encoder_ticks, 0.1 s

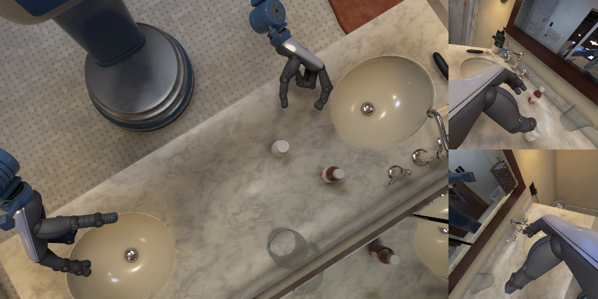R joints 50 47 -38 127 38 -98 142, 746 -223 434, 58 57 -58, 38 -82 -42, 136, tips 21 -16 175, 34 148 177, 9 149 178, -14 57 93, -30 56 85. L joints -13 56 -8 120 -7 -40 140, 696 437 196, 75 -49 -45, -54 -84 3, 84, tips 21 -14 177, 33 -119 178, 9 -119 178, -14 -57 94, -30 -56 85. Torso joints 543. Camera 780 104 1247, -8 5 -100, 52 85 0
2617,2586,1616,3495,2482,931,3667,136,21,-16,175,34,148,177,9,149,178,-14,57,93,-30,56,85,1895,2688,1957,3410,1971,1592,3636,84,21,-14,177,33,-119,178,9,-119,178,-14,-57,94,-30,-56,85,543

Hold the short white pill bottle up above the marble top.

2616,2586,1616,3495,2482,932,3666,136,21,-15,175,34,149,177,9,149,178,-14,57,93,-30,56,85,1911,2605,1922,3372,1889,1638,3616,84,21,-14,177,33,-119,178,9,-119,178,-14,-57,95,-30,-55,84,543
